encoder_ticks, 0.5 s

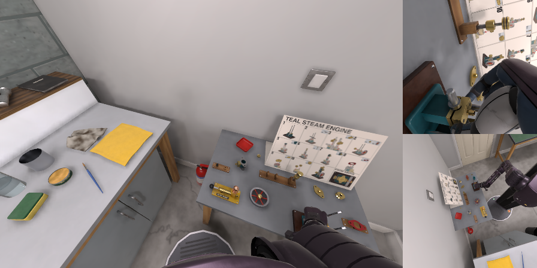R joints -56 26 23 121 -19 -56 36, 142 -473 74, -26 -53 -80, 89 -46 2, 19, tips 11 17 105, 12 59 105, 6 38 53, -9 37 47, -18 35 43. Torso joints 751. Base. Camera 126 -16 710, 66 -11 -75, -17 -99 0
1415,2341,2309,3425,1828,1407,2457,19,11,17,105,12,59,105,6,38,53,-9,37,47,-18,35,43,751,0,0,2048

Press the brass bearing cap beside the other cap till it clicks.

1415,2341,2309,3424,1828,1408,2458,25,12,13,104,12,65,105,5,36,60,-9,35,52,-18,34,47,751,0,0,2048
